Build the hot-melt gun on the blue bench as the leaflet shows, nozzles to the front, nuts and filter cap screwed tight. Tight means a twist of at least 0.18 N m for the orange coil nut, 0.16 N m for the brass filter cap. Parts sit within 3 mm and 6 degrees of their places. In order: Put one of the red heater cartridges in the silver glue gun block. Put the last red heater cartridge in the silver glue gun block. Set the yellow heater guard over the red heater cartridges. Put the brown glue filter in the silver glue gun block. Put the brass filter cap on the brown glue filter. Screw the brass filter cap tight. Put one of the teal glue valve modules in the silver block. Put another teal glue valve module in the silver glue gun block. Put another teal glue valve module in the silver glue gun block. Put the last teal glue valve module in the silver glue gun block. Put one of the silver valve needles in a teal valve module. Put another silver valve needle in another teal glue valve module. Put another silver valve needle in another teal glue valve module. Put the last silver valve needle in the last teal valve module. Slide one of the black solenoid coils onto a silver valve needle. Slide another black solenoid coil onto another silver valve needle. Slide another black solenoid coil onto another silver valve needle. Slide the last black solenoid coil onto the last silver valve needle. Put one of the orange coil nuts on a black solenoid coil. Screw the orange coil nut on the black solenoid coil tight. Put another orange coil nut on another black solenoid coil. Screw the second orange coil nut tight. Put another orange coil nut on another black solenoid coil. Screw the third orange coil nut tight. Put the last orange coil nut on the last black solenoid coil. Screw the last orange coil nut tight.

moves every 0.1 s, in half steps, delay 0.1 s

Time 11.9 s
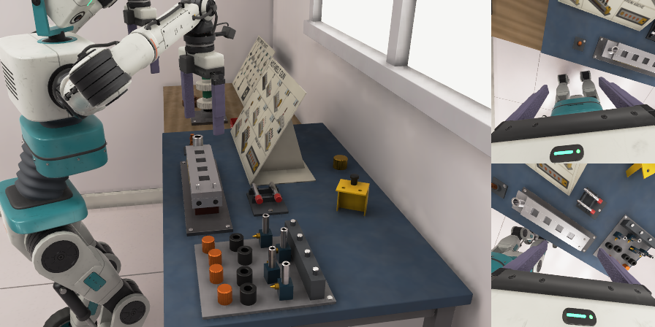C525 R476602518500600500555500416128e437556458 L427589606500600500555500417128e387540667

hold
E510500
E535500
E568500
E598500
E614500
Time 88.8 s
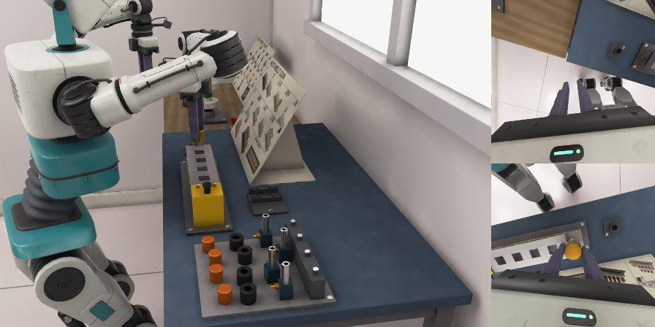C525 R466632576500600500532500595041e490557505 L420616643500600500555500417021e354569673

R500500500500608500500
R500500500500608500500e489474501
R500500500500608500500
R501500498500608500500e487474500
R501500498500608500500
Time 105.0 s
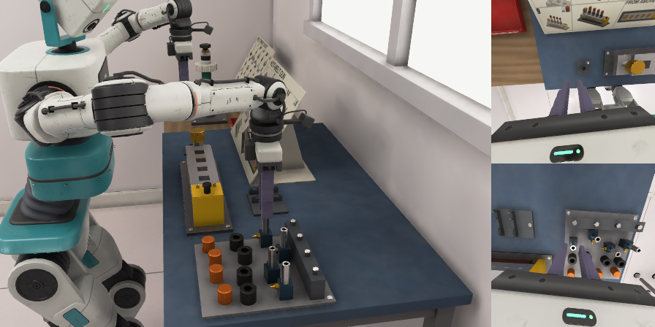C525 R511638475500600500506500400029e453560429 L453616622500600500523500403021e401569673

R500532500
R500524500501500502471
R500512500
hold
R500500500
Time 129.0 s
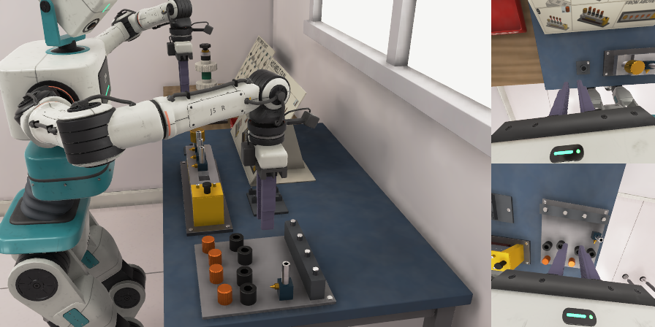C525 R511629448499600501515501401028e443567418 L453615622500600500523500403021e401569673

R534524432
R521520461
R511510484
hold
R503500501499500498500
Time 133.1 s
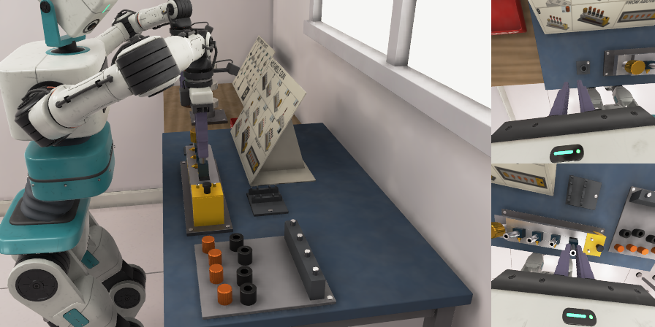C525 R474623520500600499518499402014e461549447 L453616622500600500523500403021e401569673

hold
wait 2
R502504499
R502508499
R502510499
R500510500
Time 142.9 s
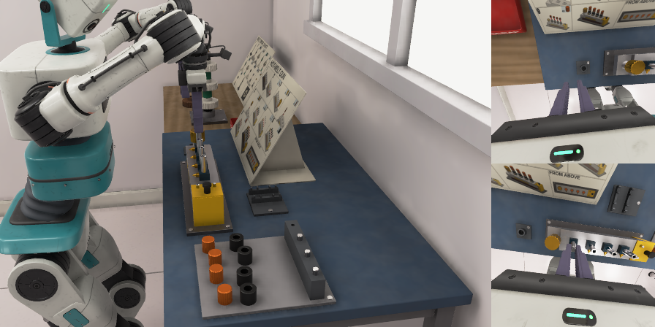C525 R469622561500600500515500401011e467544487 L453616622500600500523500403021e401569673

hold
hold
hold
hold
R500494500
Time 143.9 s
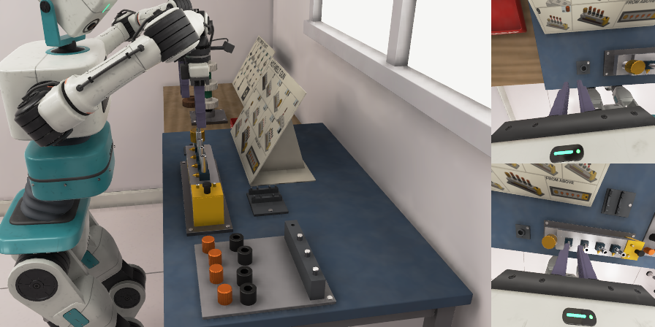C525 R472616556500600500515500401021e466543483 L453616623500600500523500403021e401569673

R560504402500500500503e498512412
R561512398e496520413
R561516398498500501500e494526418
R561518400e490528425
R563522399e486528431
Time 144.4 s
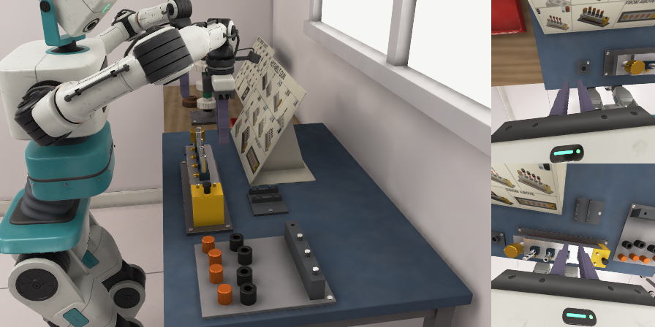C525 R488618529500600501515501401024e465547459 L453616622500600500523500403021e401569673

R563522399498500501505e485528435
R561524400e483526442
R560526402
R560528402
R562528401499500498497
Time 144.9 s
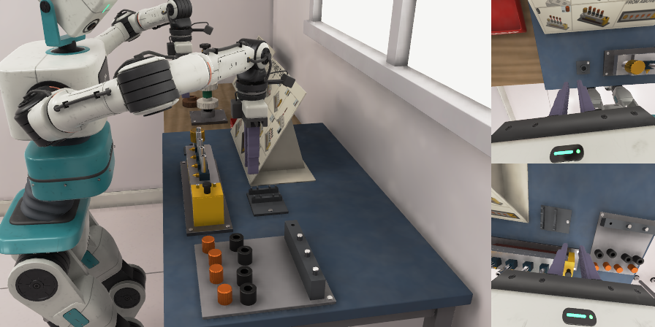C525 R506625501499600500515501401029e461556442 L453616622500600500523500403021e401569673

R562530401
R560532402e490522476
R559534405e496516487
R556536410
R548536423
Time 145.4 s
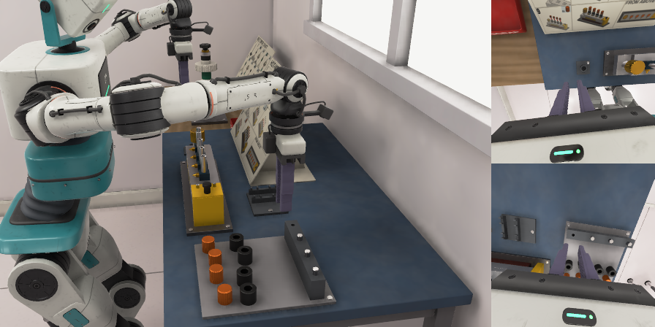C525 R522634473499600501515501401026e458563434 L453616622500600500523500403021e401569673

R533530447
R518520473
R508508491
hold
hold
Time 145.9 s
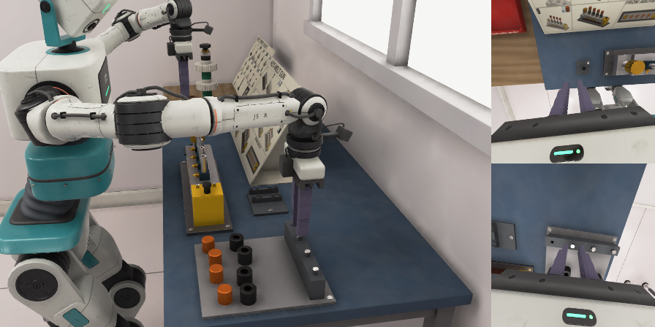C525 R528640463500600500515500401026e459568433 L453616622500600500523500403021e401569673

hold
hold
R501512502
R501522502
R501528502
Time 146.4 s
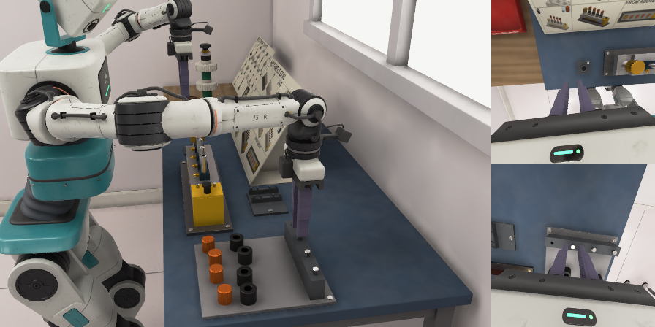C525 R528642463500600500515500401026e460568433 L453616622500600500523500403021e401569673

R501526502500500500474
R500516500
hold
hold
hold
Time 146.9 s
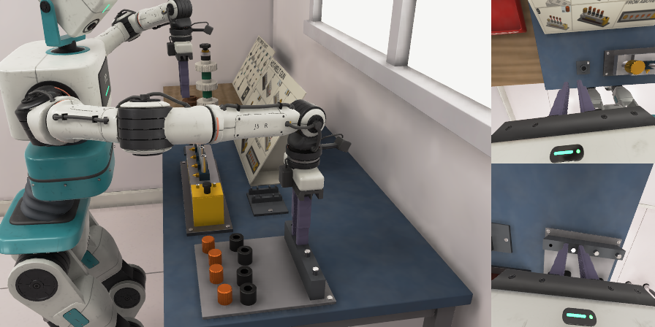C525 R529646463500600500515500401014e460570433 L453616622500600500523500403021e401569673

hold
R500496500
R500482500
R500464500
R500450500e497478503
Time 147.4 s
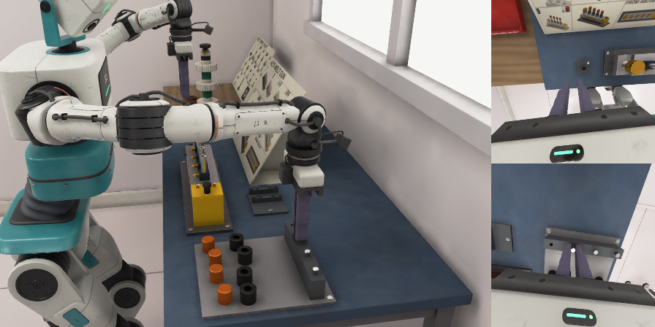C525 R529643463500600500515500401011e460570433 L453616622500600500523500403021e401569673

R497442505e497472505
R480446530e494474502
R461454555e491476499
R447458575e492474503
R437458590
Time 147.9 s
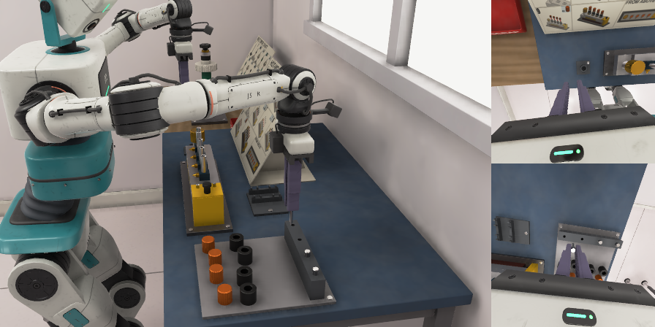C525 R523629472501600500515500401011e458563433 L453616622500600500523500403021e401569673

R433458598
R432460599
R432464599e508466529
R432466599e511462539
R430466601e513466544
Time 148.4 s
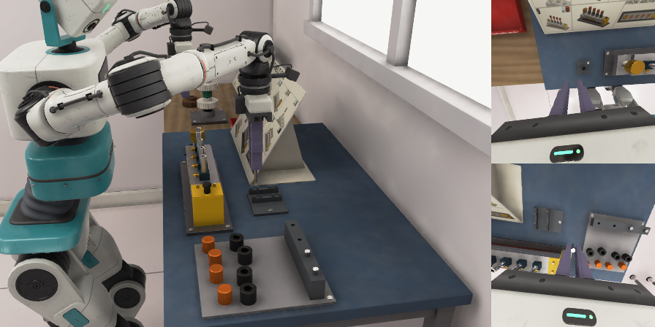C525 R504618498501600500515499401011e458555438 L453615622500600500523500403021e401569673

R430468601e513468553
R430470601e513466559
R430472601e511464566
R430476601
R432478600
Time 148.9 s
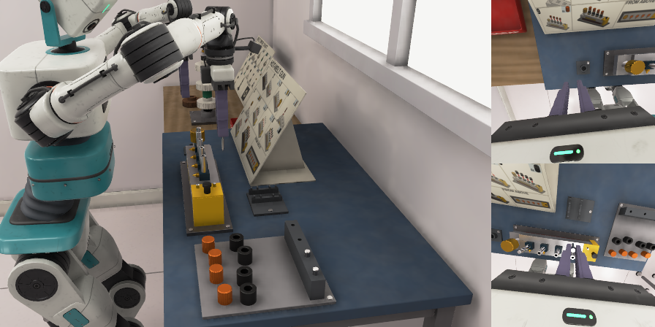C525 R485610527500600499515499401011e462545453 L453615622500600500523500403021e401569673

R435486595
R443498582e501478571
R465512552
R485520524
R496516508
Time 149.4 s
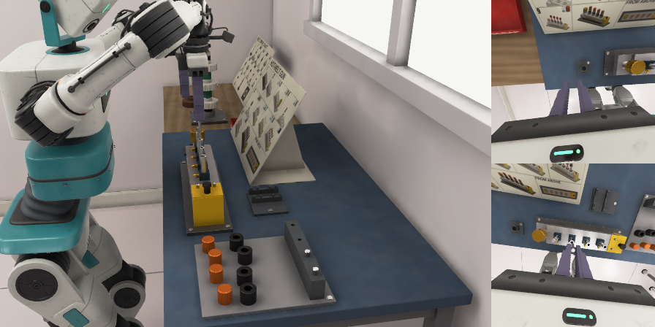C525 R471609547500600500515499401011e463538472 L453616623500600500523500403021e401569673

hold
hold
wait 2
R502506499
R502510499
R499514498
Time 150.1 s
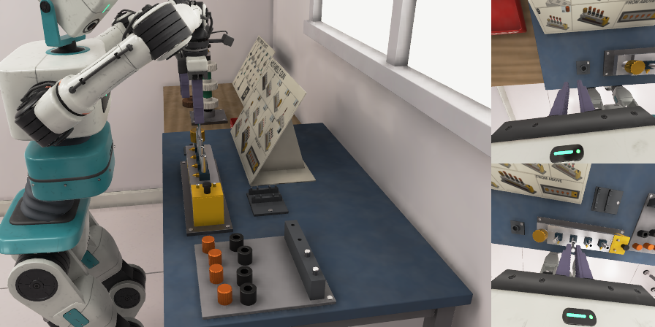C525 R471611548500600500515500401011e463539473 L453616622500600500523500403021e401569673

R500516500
R500524500
R500532500
R500536500
R500532500
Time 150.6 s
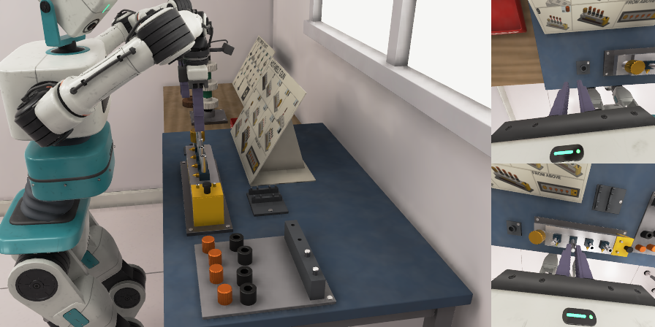C525 R471617548500600500515500401011e465542473 L453616622500600500523500403021e401569673

R500524500
R500514500
R500506500
hold
hold
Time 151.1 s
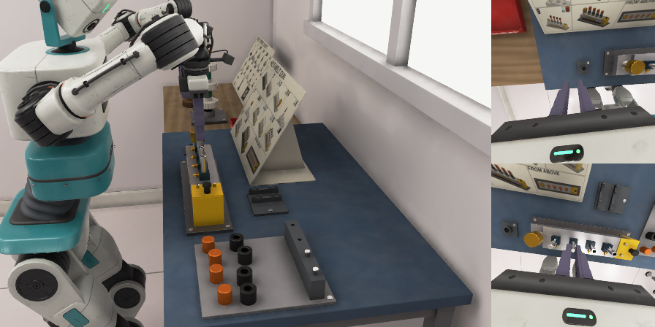C525 R471622548500600500515500401011e466544473 L453616622500600500523500403021e401569673

R500500500
hold
hold
hold
R500500500500500500514
R500500500500500500510
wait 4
R500494500
R500482500
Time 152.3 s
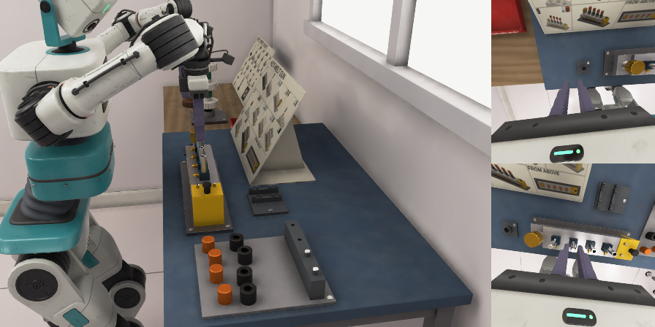C525 R471622548500600500515500401021e466544473 L453616622500600500523500403021e401569673

R507472489
R522470463500500500504
R538476437
R552490415e488510426
R560504402
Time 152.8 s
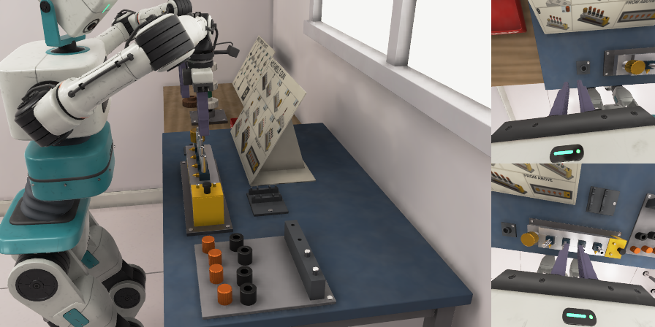C525 R475616540500600500515500401025e465544465 L453616622500600500523500403021e401569673

R563510397
R563516397
R563520397e480528435
R561522400e479526442
R561522400e479528450
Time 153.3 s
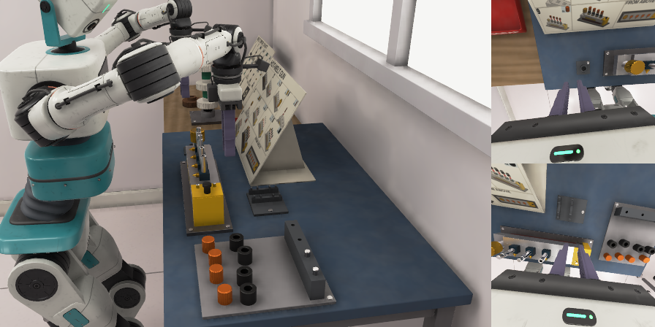C525 R492619512499600501515501401025e460551443 L453615622500600500523500403021e401569673

R561524400497502499504e481530456
R561526400e484528463
R561528400e488528470
R562528401e490526476
R560530402499500498497e494522483
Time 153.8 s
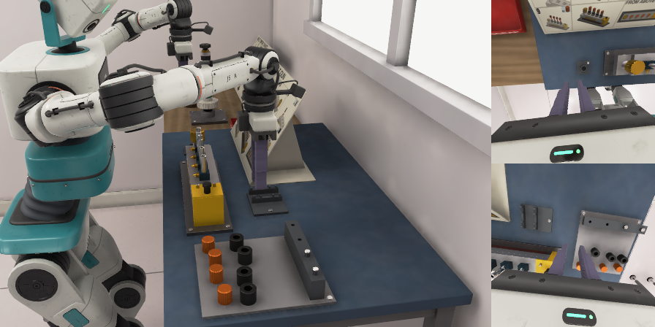C525 R509626483500600500514500401029e455560431 L453615622500600500523500403021e401569673

R560532402e499520490
R561534404
R558536407
R550536422
R534530449
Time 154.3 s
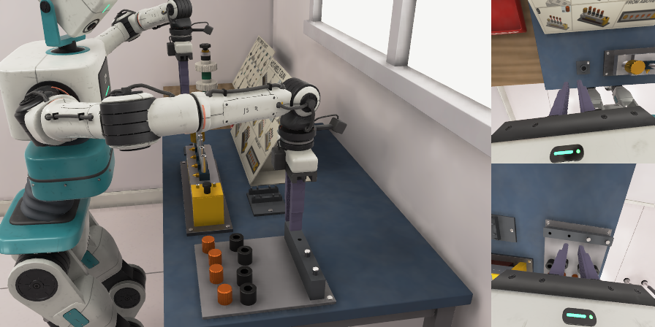C525 R526635456500600501514501401026e456567429 L453616622500600500523500403021e401569673

R519520475497500499500
R510508492
hold
hold
hold
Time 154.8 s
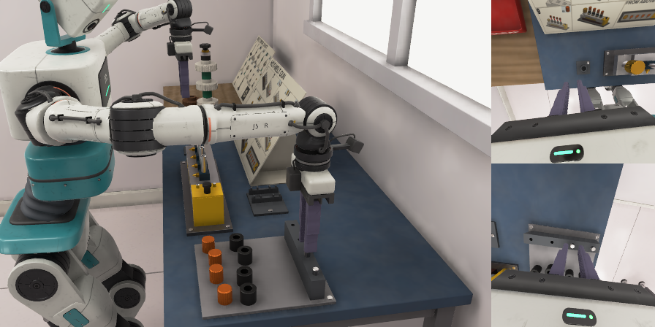C525 R531640448500600500514500401026e458569431 L453616622500600500523500403021e401569673

hold
R501510502
R501522504
R501528502
R501526502500500500474
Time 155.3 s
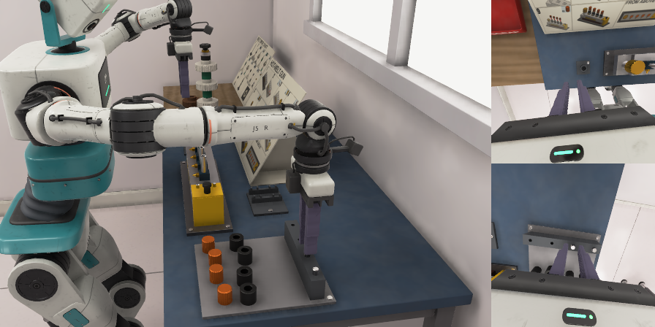C525 R531642449500600500514500401026e458570431 L453616622500600500523500403021e401569673

R500516500
hold
R500500500
R500498500
R500484500e501490502
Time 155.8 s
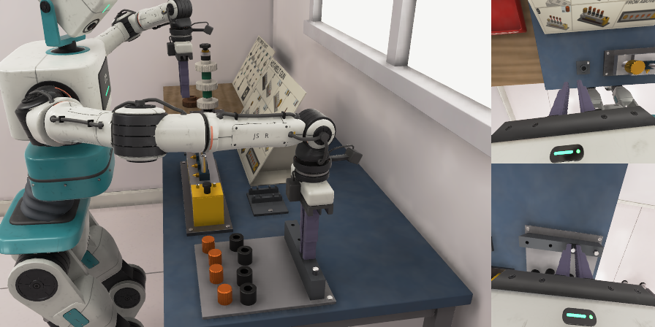C525 R531646449500600500514500401011e458572431 L453616622500600500523500403021e401569673

R500468500e499482503
R500452500e497478503
R497446503
R485450520
R473458539
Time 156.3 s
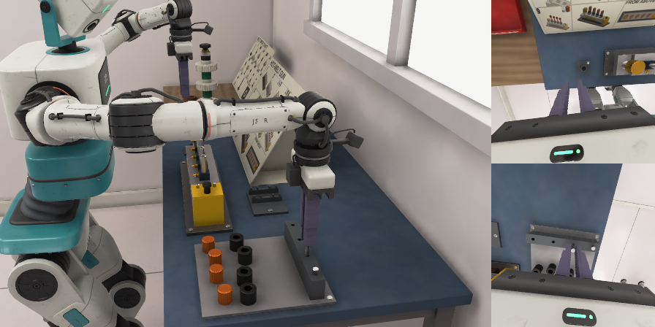C525 R531636449500600500514500401011e457567431 L453616622500600500523500403021e401569673

R459460560
R446460579
R439460588e489474497
R437462590e493472504
R437466590e499474511
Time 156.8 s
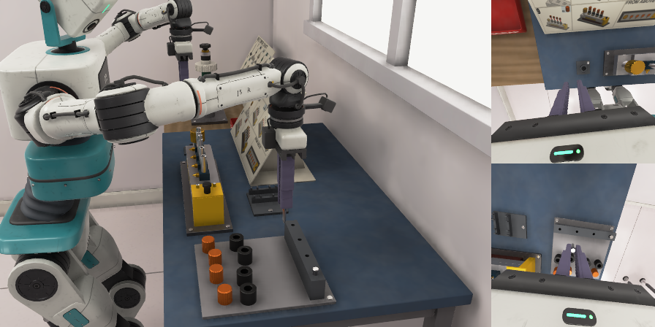C525 R519625467501600499514499401011e454562429 L453615622500600500523500403021e401569673

R438468592e503476516
R436468593e507474521
R436468593e509472527
R436470593e514470535
R436472593e513468540
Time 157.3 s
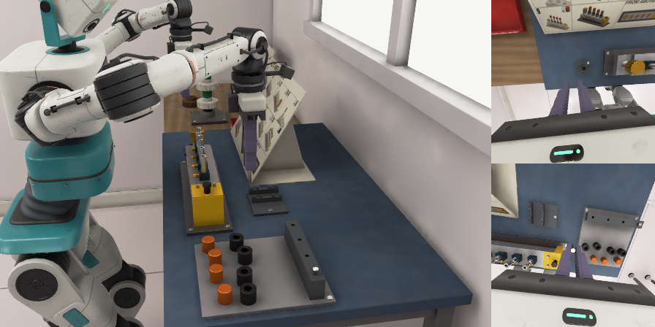C525 R501615492501600499514499401011e455554434 L453616622500600500523500403021e401569673

R437474595e515466546
R437476595e515466552
R436480593e513466557
R438482592e512468561
R442490585e512474561
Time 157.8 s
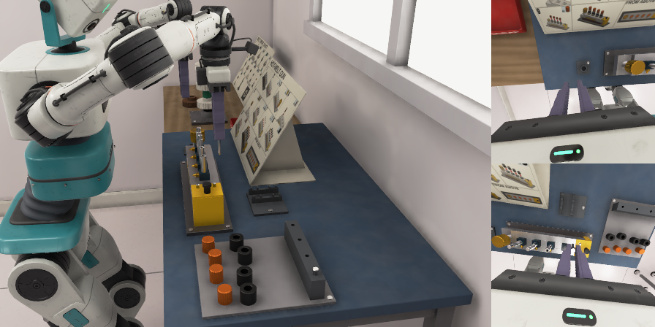C525 R483608518500600499514499401011e459544448 L453616622500600500523500403021e401569673

R451502573e509480554
R470514544
R489520518
R497514503
hold
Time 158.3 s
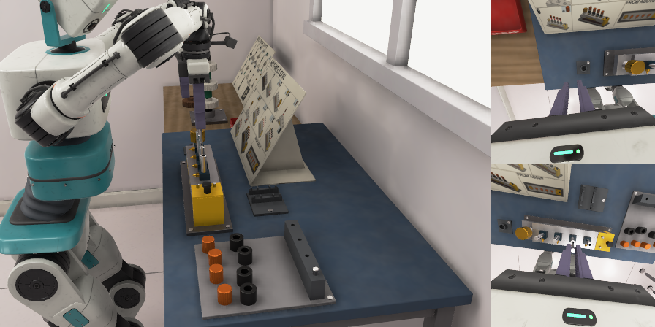C525 R473610534500600499514499401011e461540460 L453616623500600500523500403021e401569673

R500500500
hold
hold
R502504499
R504510501
R502514499
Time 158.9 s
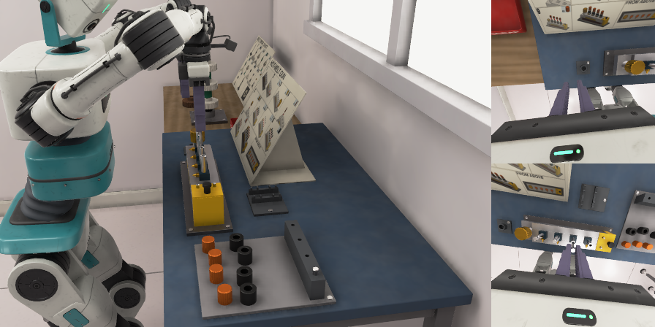C525 R473611534500600500514500401011e461541460 L453616622500600500523500403021e401569673

R500516500
R500524500
R500532500
R500536500
R500532500
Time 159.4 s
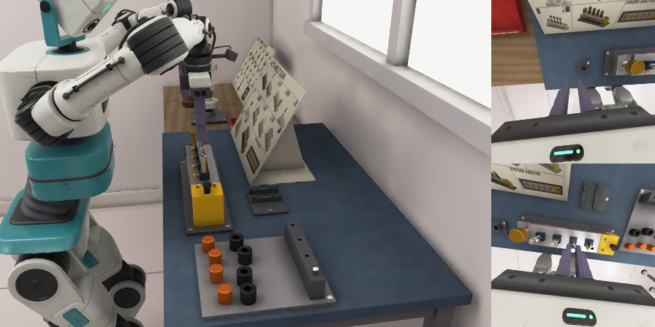C525 R473618534500600499514499401011e463543460 L453616622500600500523500403021e401569673

R500524500502498499500
R500514500
R500506500
hold
hold
R500500500
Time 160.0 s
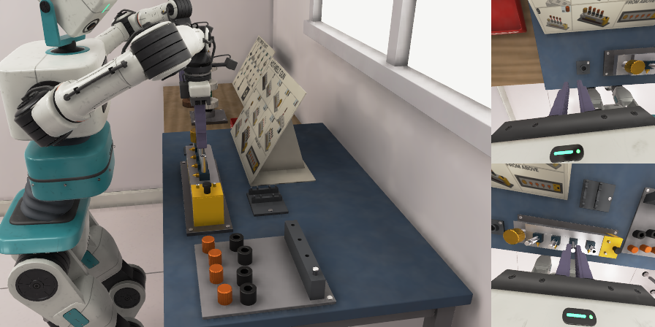C525 R473622534500600500515500401011e464545460 L453616622500600500523500403021e401569673

hold
hold
hold
R500500500500500500514
R500500500500500500510
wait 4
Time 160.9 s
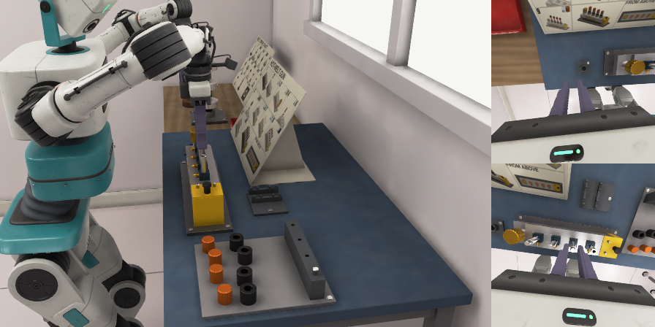C525 R473622534500600500515500401021e464545460 L453616622500600500523500403021e401569673

R500494500
R500482500
R507472489
R523470463
R538476437500502500505
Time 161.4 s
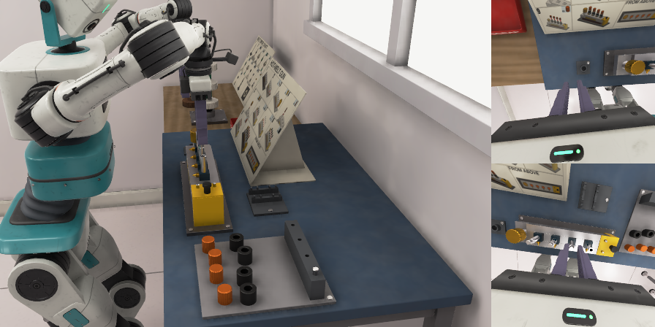C525 R474618532500600500515500401021e463544459 L453616623500600500523500403021e401569673

R551490413
R560504400498500501503e476526428
R563512397e473526431
R563514397500500500504e475532439
R563520397e478534446
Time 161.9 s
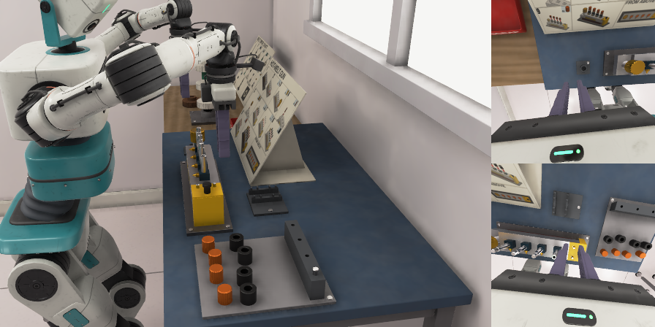C525 R489617507500600501515501401024e458550440 L453615622500600500523500403021e401569673

R563522397497500499500e479532454
R561522400e482530464
R561524400e484528470
R563526399e485524475
R561528400497500499504e492522484
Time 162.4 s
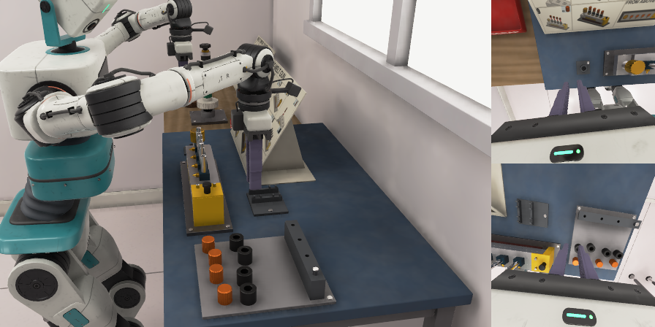C525 R506623478500600501515501401025e452560428 L453616622500600500523500403021e401569673

R561530400e496522489
R561530400499500498497e505520496
R562532401e509516503
R561534404e518518511
R558536409497500499507e525520519
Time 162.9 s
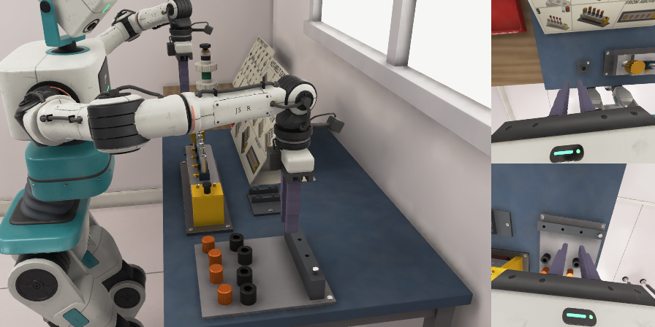C525 R523632450499600501515501401027e452565426 L453616622500600500523500403021e401569673

R552536422e529520524
R535530448e523516520
R521520474e510508511
R510508492
hold
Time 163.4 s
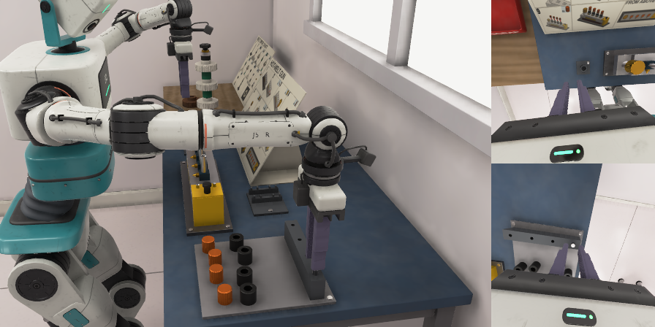C525 R532640434499600500515500401026e458570431 L453616622500600500523500403021e401569673

R503500501
hold
hold
R501512502
R503522503
R503528501
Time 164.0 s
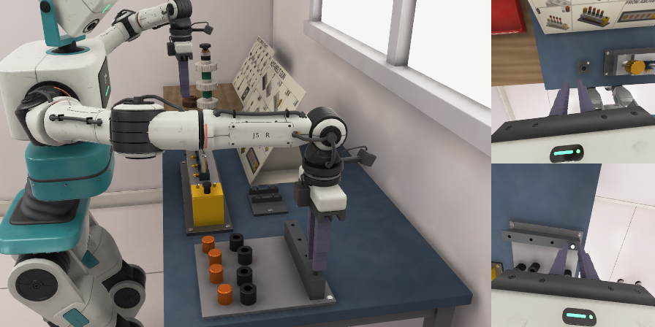C525 R533641434500600500515500401026e458571431 L453616622500600500523500403021e401569673

R503526501502500499474
R500516500
R500504500500500500500
R500500500
hold
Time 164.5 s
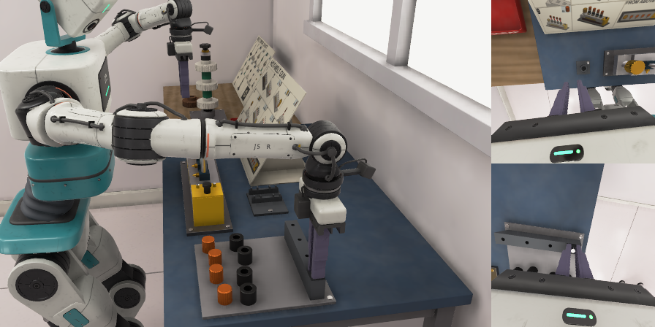C525 R533646434500600500515500401011e458573431 L453616622500600500523500403021e401569673

hold
R500496500
R500484500
R500468500
R500454500
R497444503
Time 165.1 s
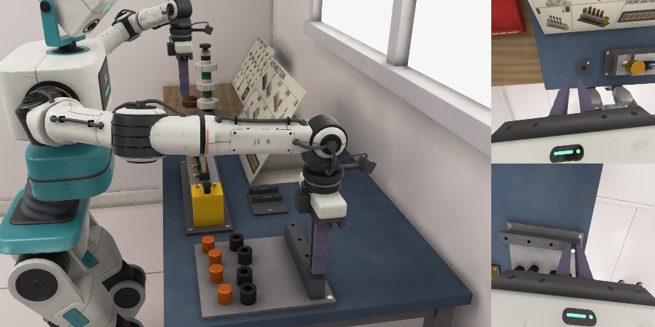C525 R533642434500600500515500401011e458572431 L453616622500600500523500403021e401569673

R487450519
R473460539e480474485
R457464561
R444462580
R439462588
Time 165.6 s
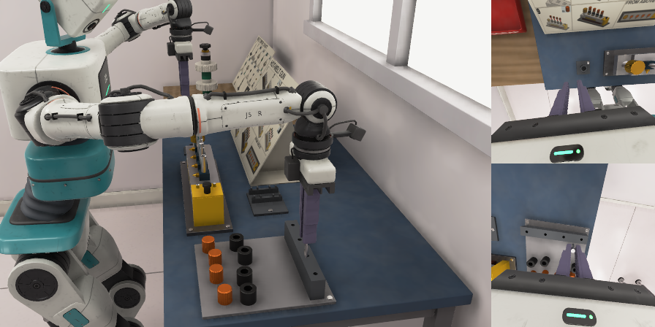C525 R528630443501600500515500401011e454565428 L453616622500600500523500403021e401569673

R437466590e482482489
R436468593e489478497
R436470593e495480504
R436470593e501482508
R437470595e505476515
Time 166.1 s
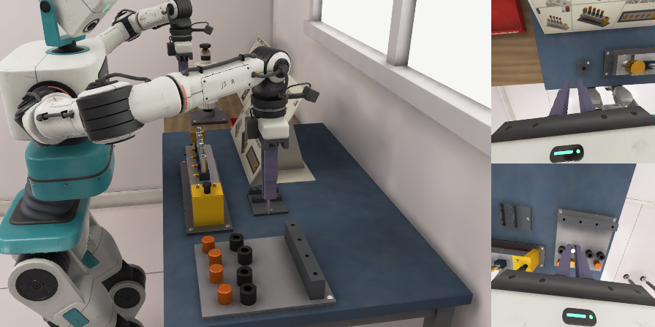C525 R510620468501600499515499401011e449560425 L453616622500600500523500403021e401569673

R437474595
R437474595
R437474595
R437476595e518464540
R435478595e518460547
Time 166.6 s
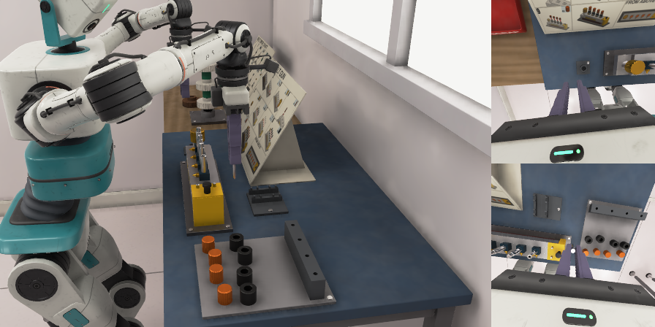C525 R493612493501600499515499401011e452553431 L453616622500600500523500403021e401569673

R437480595e518462553
R443486588
R449494576
R466506549
R484514522
